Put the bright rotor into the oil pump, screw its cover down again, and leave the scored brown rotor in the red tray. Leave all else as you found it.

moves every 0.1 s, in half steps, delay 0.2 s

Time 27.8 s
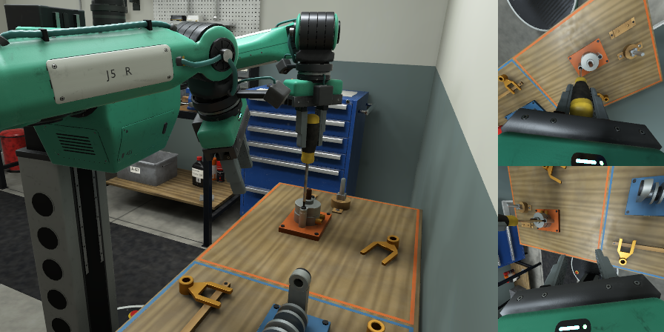C519 R500555391527591532483537409052e415517315 L533552435503600499578498562029e539496529

L498502504499374503500e490474492
L498502504501374502500
L497502502501374502500
L497502502501372502500
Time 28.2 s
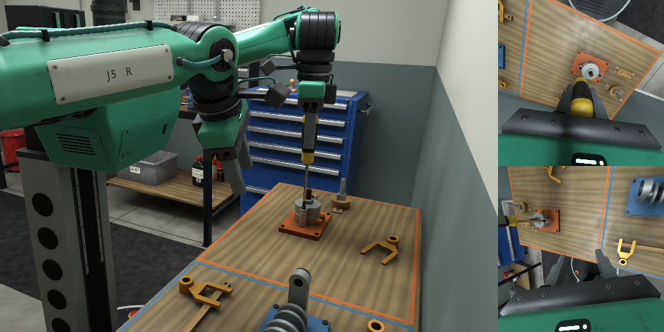C519 R500555391527591532483537409052e416518315 L533552436502600501501499600029e537490528

L496500505500382500500
L496492505500422500500
L498484504501478502500
L499484503501544502500
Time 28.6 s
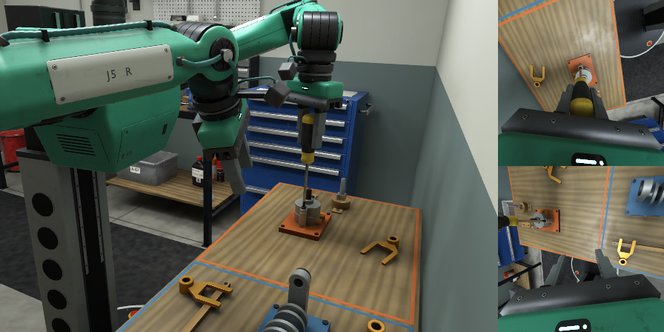C519 R500555391527591532483537409052e416518315 L533552436501600503431499572029e535485527

L499492503500596500500
L499498503499620498500
L499498503499624498500
L498498501500624500500e509526504
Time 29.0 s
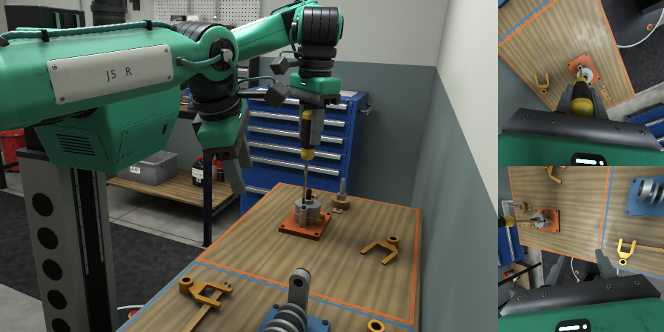C519 R500555391527591532483537409052e416518315 L533550436502600503478498598029e536489527

L498496501500626500500
L498496501499626498500
L498498501499626498500
L499500503500624500500
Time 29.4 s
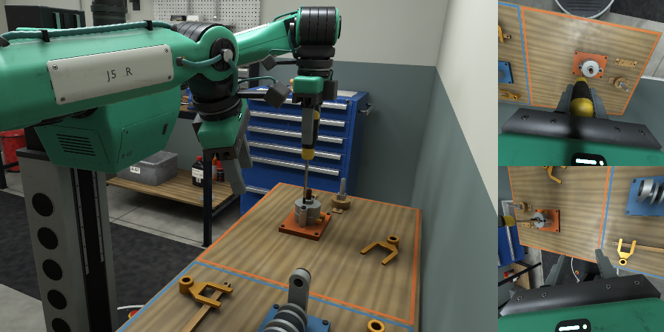C519 R500555391527591532483537409052e415518315 L533550435503600500563498578029e538494528

L498498504500624500500e507522503
L497498502500624500500
L497498502499624498500
L497498502500624500500
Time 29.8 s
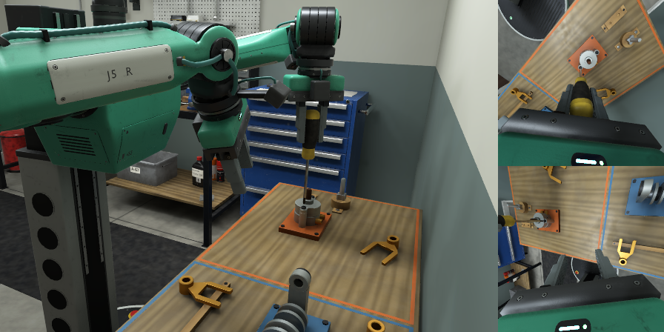C519 R501555391527591532483537409052e416518315 L533550435502600498600498500029e539499529

L499498503500624500500
L498498501500626500500
L498498504499624498500
L497498502499624498500e503518493
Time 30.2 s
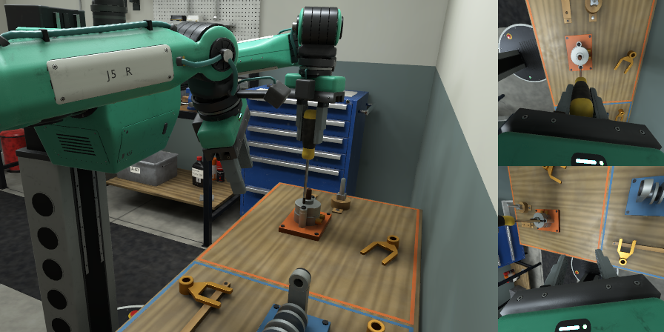C519 R501555391527591532483537409052e415518315 L533550435499600497562498421029e541505529

L498498504500626500500
L498498504500624500500
L498500504500624500500
L498500504499624498500e501512490
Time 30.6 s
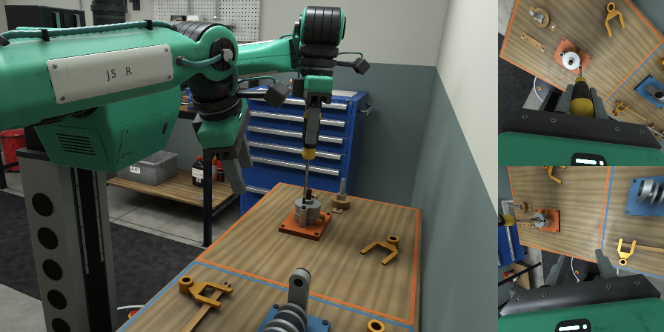C519 R500555391527591532483537409052e415518315 L533550435497600499477498403029e541509528

L498502504499618498500
L498500504499576498500
L499498503500530500500
hold
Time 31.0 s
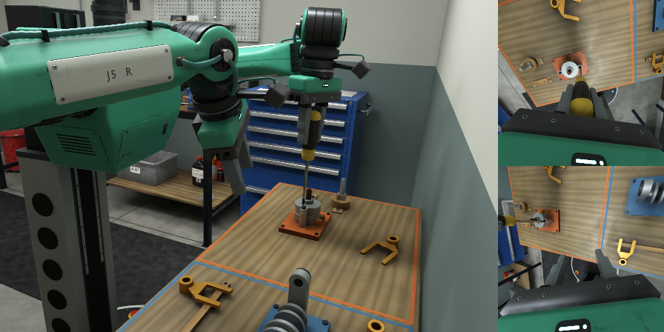C519 R500555391527591532483537409052e415518315 L533550436497600501416498445029e542511527

L498498501500500500500
L497500502
L498506504499496498500
L499512503501486497500
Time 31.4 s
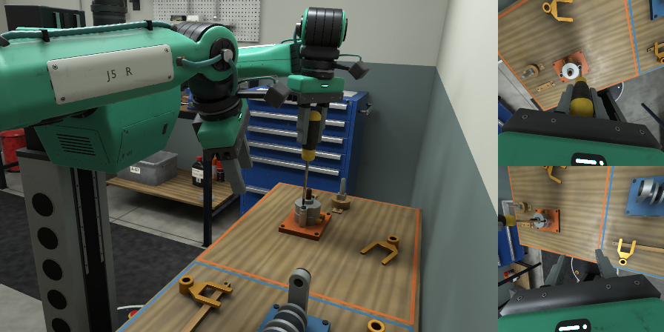C519 R500555391527591532483537409052e415518315 L533550436497600501415498447029e542511526

L499510503500450500500
L498504501500410500500
L498502501498386501500
L498502501500378500500
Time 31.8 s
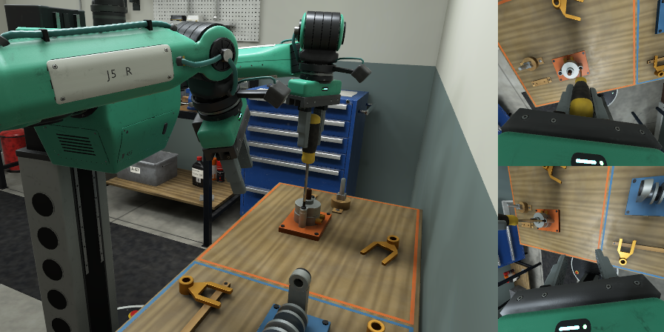C519 R500555391527591532483537409052e416518315 L533552436498600500438499422029e542511527

L499502503498374501500e498482508
L499502503498374501500
L499502503498374501500
L499502503500374500500
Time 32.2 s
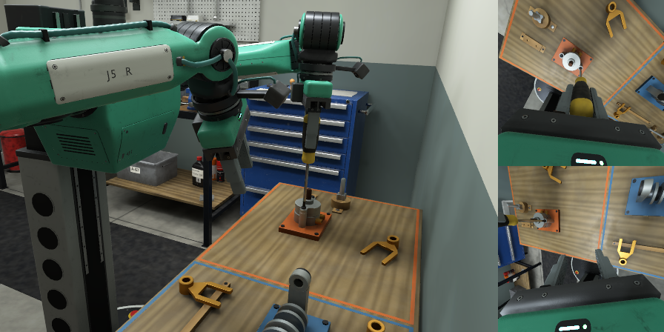C519 R500555391527591532483537409052e416518315 L533552436499600498521499402029e541508528

L499502503501374502500
L499502503501376502500
L499502503500374500500
L498502504500374500500
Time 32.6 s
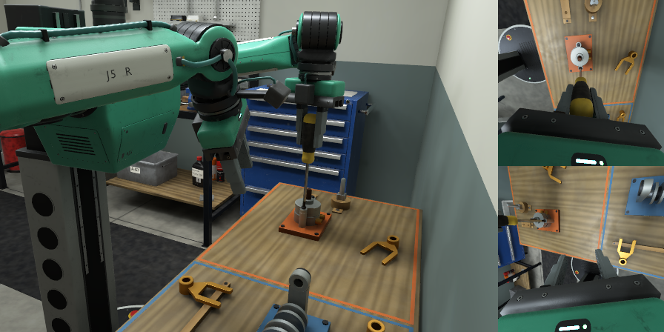C519 R500555391527591532483537409052e415518315 L533552435500600498590499456029e541504529

L498502504500372500500e494478499
L498502504499376503500
L498502504499376503500
L498502504499374503500
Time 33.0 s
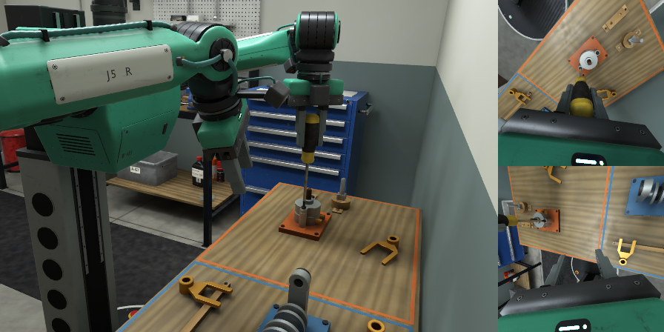C519 R500555391527591532483537409052e416518315 L533552435502600499590498543029e540500529

L498502504501374502500
L498502504501374502500e492474495
L498502504501374502500
L498502504501374502500
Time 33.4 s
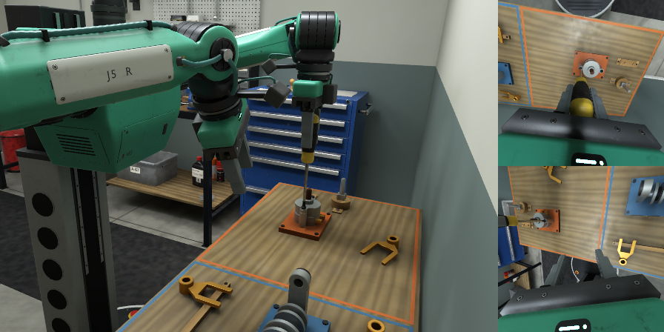C519 R500555391527591532483537409052e416518315 L533552436503600501523499597029e538495528

L497502502499374503500
L497500502499384503500
L497492502500424500500
L497484502500478500500
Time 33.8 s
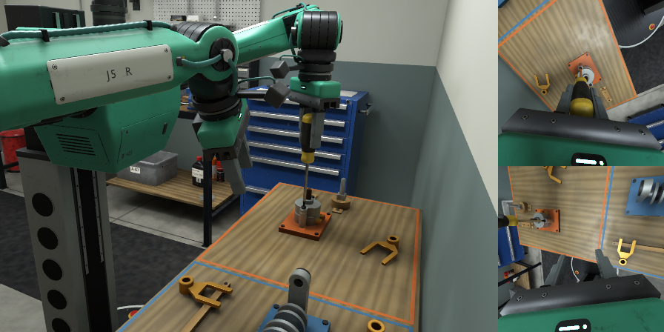C519 R500555391527591532483537409052e416518315 L533552436501600502439499580029e536489527

L497484502500544500500
L498492504500594500500
L500496504500618500500e508522502
L499498503500624500500
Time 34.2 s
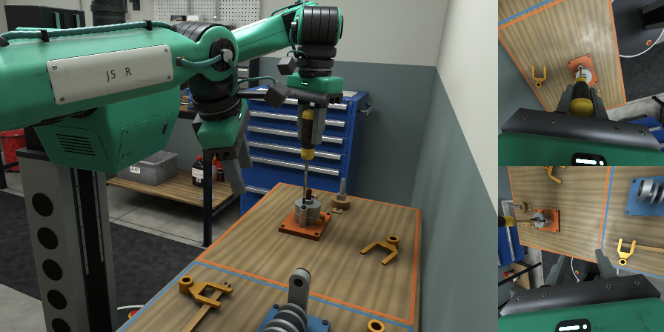C519 R500555391527591532483537409052e415518315 L533550436501600502458499591029e536490527

L498498501499626498500
L498498501499624498500
L499498503500624500500
L499498503500624500500
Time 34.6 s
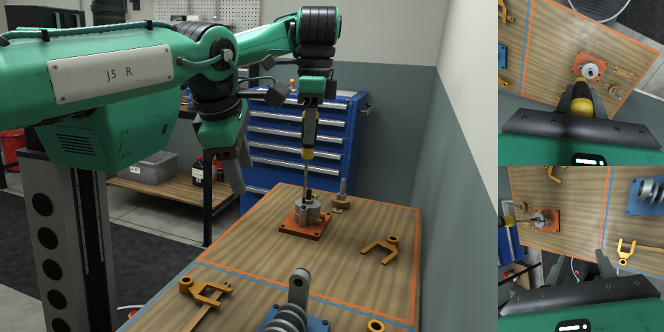C519 R500555391527591532483537409052e415518315 L533550435502600500544499590029e538495528

L499498503500622500500
L498498504499624498500e506522501
L497498502499624498500
L497498502500624500500
